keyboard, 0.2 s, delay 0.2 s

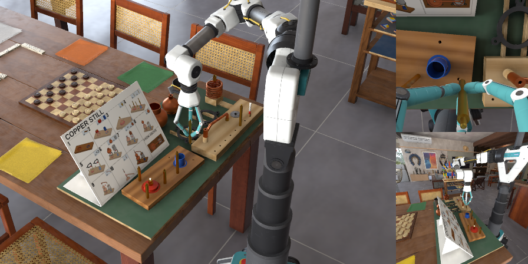R -25 1340 1663, 1 100 0, 90 -1 44, 7, tips 0 -9 199, 9 5 199, -10 6 199. Base. Camera 1496, 0 63 78, 100 0 0

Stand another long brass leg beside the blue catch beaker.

> a18 f23 w2 x7
